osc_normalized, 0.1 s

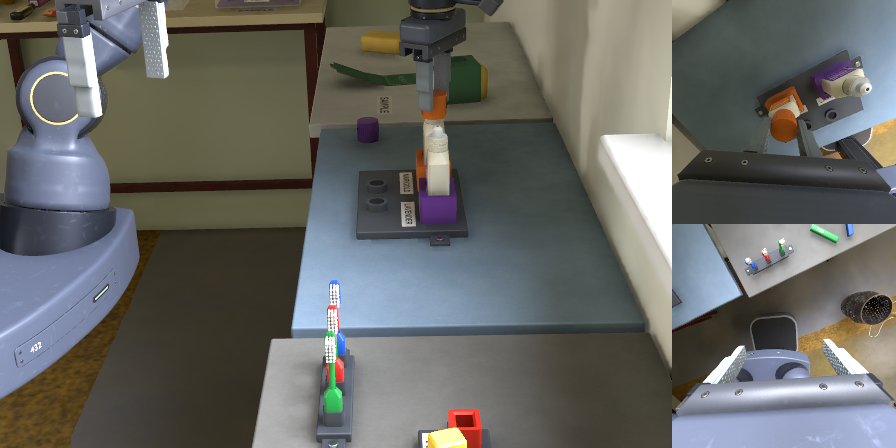R 376 -127 341, 0 0 -100, 0 -100 0, 110. L 500 474 145, 0 0 -100, -24 -97 0, 35. Camera 906 -938 625, -34 84 -42, 93 35 -4

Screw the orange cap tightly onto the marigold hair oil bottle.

[0.000, 0.000, 0.000, 0.000, 0.000, 0.000, -1.00, 0.000, 0.000, 0.000, -0.001, 0.001, -0.321, 0.42]
